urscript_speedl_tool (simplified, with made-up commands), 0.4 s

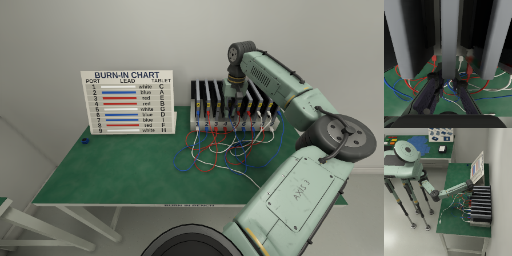R 166 412 538, 1 100 0, 100 -1 1, 15. Base. Head 0 43. Camera 1352, 0 69 73, 100 0 0

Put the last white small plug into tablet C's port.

speedl(in_tool([0.000, 0.000, -0.001, 0.00, 0.00, 0.00]), a=5)
rq_move(194)
set_base([0.000, 0.000, 0.000])
set_head([0.00, 0.00])
